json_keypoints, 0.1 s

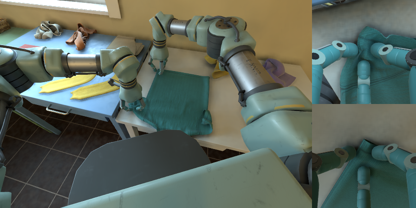R 646 -176 815, 0 0 -100, -49 -87 0, 25, tips 0 -21 146, 18 10 146, -18 10 146. L 430 -2 815, 1 0 -100, 98 -19 1, 20, tips 0 19 145, 15 -9 145, -15 -9 145. Base. Head -14 54. Camera 96 -18 1287, 56 -14 -82, -25 -97 0
{"right": {"points": [646.3, -175.6, 935.3, 657.4, -156.2, 815.2, 635.3, -195.7, 815.4], "thumb": [0.0, -20.6, 146.0], "index": [17.7, 10.3, 145.8], "middle": [-18.2, 10.3, 145.7]}, "left": {"points": [429.4, -2.3, 935.3, 449.6, -6.0, 815.4, 410.8, 1.5, 815.2], "thumb": [0.0, 18.6, 145.1], "index": [15.3, -8.8, 144.9], "middle": [-14.7, -8.7, 144.9]}, "base": [0.0, 0.0, 0.000], "head": [-0.248, 0.948]}

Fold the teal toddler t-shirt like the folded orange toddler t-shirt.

{"right": {"points": [645.9, -176.2, 932.9, 656.0, -158.1, 812.8, 635.6, -194.8, 813.0], "thumb": [0.0, -18.7, 146.1], "index": [16.2, 9.3, 145.8], "middle": [-16.2, 9.3, 145.8]}, "left": {"points": [429.0, -2.9, 933.3, 440.8, -4.8, 813.4, 417.7, -0.3, 813.3], "thumb": [0.0, 12.5, 143.4], "index": [8.1, -4.1, 141.7], "middle": [-6.5, -4.0, 141.5]}, "base": [0.1, 0.1, 0.000]}
